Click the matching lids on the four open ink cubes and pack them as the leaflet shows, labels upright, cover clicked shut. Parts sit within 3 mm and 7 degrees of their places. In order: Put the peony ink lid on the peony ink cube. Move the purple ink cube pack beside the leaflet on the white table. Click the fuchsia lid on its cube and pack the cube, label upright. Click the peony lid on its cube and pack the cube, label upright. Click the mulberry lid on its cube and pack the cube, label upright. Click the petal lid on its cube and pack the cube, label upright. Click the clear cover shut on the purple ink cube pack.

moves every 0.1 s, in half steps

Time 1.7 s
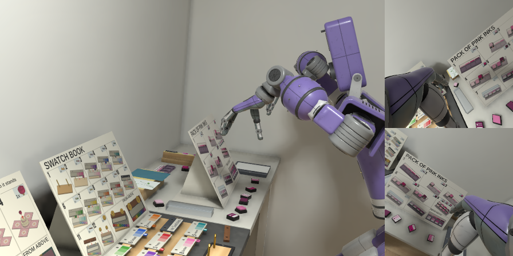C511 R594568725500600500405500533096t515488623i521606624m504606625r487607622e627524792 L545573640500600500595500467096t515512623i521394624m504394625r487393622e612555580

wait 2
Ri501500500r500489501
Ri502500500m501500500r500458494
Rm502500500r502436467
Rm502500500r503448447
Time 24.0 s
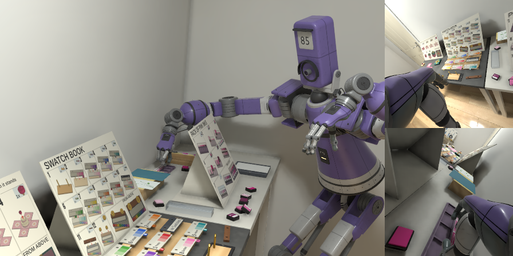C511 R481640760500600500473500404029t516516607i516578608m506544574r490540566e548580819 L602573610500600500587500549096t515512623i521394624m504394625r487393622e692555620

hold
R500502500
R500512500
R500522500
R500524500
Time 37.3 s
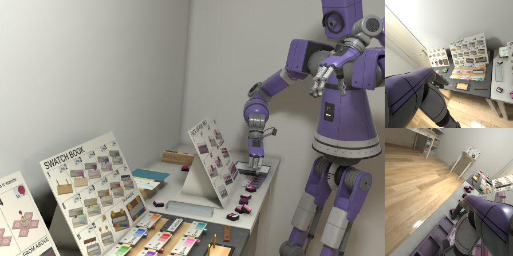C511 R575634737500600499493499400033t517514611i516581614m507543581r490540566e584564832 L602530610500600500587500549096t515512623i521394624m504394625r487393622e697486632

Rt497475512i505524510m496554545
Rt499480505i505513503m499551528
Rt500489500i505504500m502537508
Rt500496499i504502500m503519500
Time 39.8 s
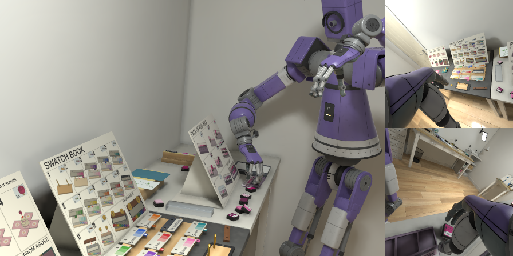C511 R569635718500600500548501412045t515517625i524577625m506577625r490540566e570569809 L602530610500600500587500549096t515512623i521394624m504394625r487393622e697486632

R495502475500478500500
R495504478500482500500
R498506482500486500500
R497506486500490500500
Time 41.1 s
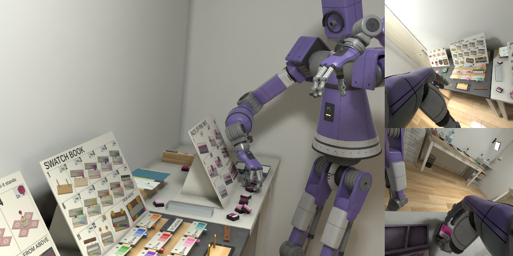C511 R568640713500600500560500420039t515521624i524575625m506576625r490540565e569572798 L602530610500600500587500549096t515512623i521394624m504394625r487393622e697486632

R500514500t500500501i500499500m500499500r500500501
Rt500503500i500496500m500496500
Rt500501501
Rt500504500i500496500m500496500
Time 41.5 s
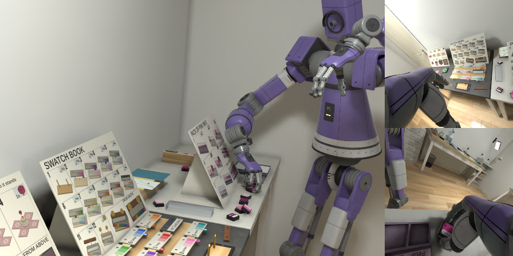C511 R568642713500600500560500420032t515524624i524571625m506571625r490540566e570573798 L602530610500600500587500549096t515512623i521394624m504394625r487393622e697486632

Rt500499500i500499500m500496500
Rt500506499i500498500m500498500r500500499
Rt501519494i499491498m500492497r500500497
Rt503532489i498486496m500488495
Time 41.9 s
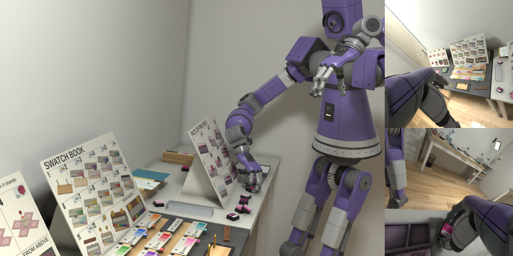C511 R568642713500600500560500420029t515525624i524569625m506570625r490540565e570573798 L602530610500600500587500549096t515512623i521394624m504394625r487393622e697486632

Rt503533487i498484495m500485494r500500497
R500498500i498483495m500484494r500500497
R500488500
R500474500m499484494r500500497
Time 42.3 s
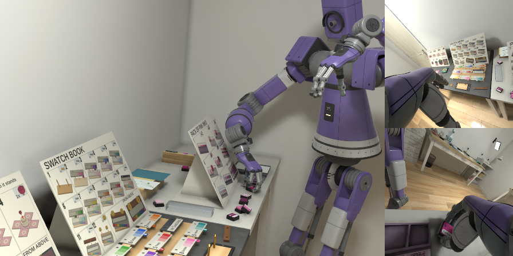C511 R568641713500600500560500420027t515527624i524569625m507569625r490540561e569572798 L602530610500600500587500549096t515512623i521394624m504394625r487393622e697486632

R496452502r500500497
R492430505
R484410506500502500500t504531488r500501497
R477402509501502498500
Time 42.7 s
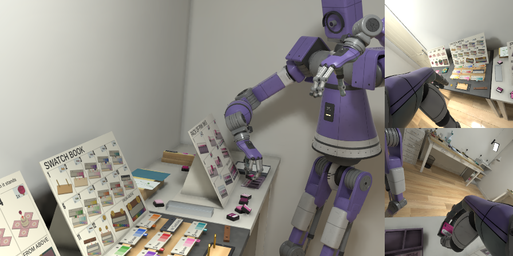C511 R566627714499600500560501420027t515527624i524569625m506569625r490540558e566567802 L602530610500600500587500549096t515512623i521394624m504394625r487393622e697486632

R468400513501502498500e470452516
R457400518501504498500r500501499
R453404522501506498500
R448406526500508500500
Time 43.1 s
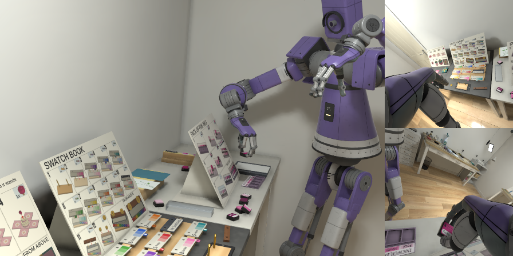C511 R557605718500600500557501418027t515527624i524569625m506569625r490542556e560557806 L602530610500600500587500549096t515512623i521394624m504394625r487393622e697486632

R447412530500510500500r500501499
R444414535501516498500
R446416543501524498500
R450420551500532500500
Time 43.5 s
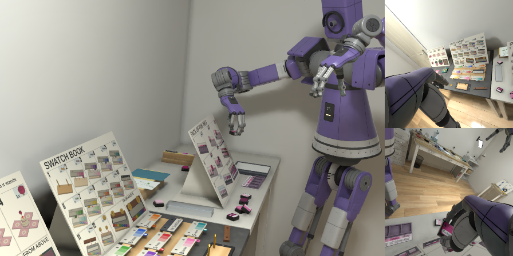C511 R546586725500600501547500412027t516527624i524569625m506569625r490543555e558548812 L602530610500600500587500549096t515512623i521394624m504394625r487393622e697486632

R451428561500538500500
R447438570500540500500
R438450577500538500500
R429462576500532500500
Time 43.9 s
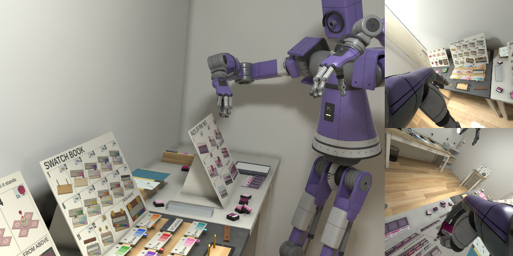C511 R536574738500600500524500403027t516527624i524569625m506569625r490543555e562539825 L602530610500600500587500549096t515512623i521394624m504394625r487393622e697486632

R423476574500524500500e514470530
R420492572500520500500
R421518566500516500500
R427544557502512501500
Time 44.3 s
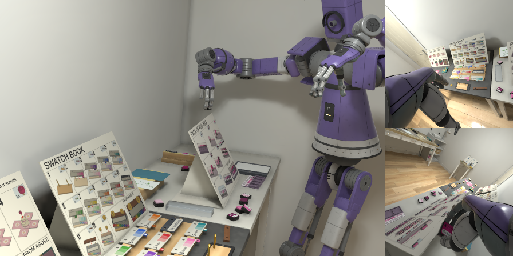C511 R517571755500600500505500400027t516527624i524569625m506569625r490543555e564535829 L602530610500600500587500549096t515512623i521394624m504394625r487393622e697486632

R437568550502508501500
R452586538502506501500
R463598528
R472604520502504501500
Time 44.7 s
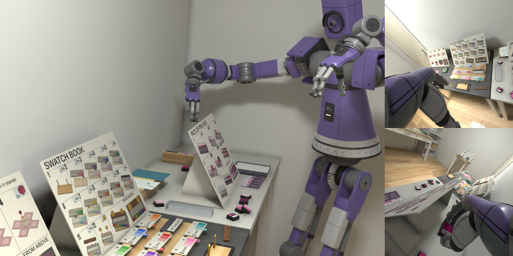C511 R506588764501600500500500400027t516527624i524569625m506569625r490543555e564540827 L602530610500600500587500549096t515512623i521394624m504394625r487393622e697486632

R481606514
R486610510e499536476
R490608508
R491608506499502502500
